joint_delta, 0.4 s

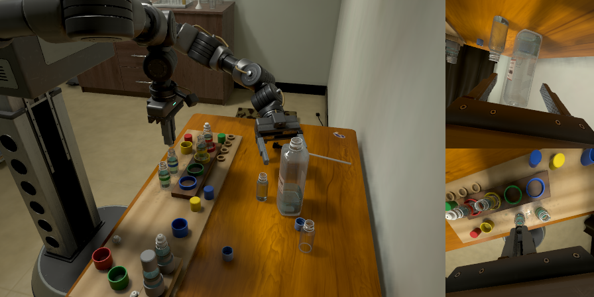R joints 100 6 -110 114 -68 2 16, 418 -52 126, -1 0 -100, 0 -100 0, 11. L joints 58 11 -62 51 -30 14 43, 728 -36 114, 41 -86 -32, 90 43 0, 90. Torso joints 705. Base. Camera 794 -728 590, -26 79 -55, 95 31 -2

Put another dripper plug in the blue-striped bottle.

R472496484490508470492496 B500500500
